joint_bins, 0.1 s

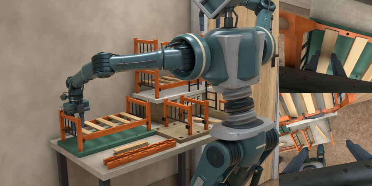R joints 143 52 -109 94 -56 112 -137, 389 -288 1281, -1 0 -100, 0 -100 0, 110. L joints 87 57 -111 65 -81 68 8, 512 466 873, 0 0 -100, 2 -100 0, 32. Torso joints 434. Base. Camera -958 1200 1406, 78 -58 -23, -60 -80 -4

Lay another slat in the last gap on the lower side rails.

128 128 128 128 128 128 128 255 128 128 128 128 128 128 128 92 128 128 128 128
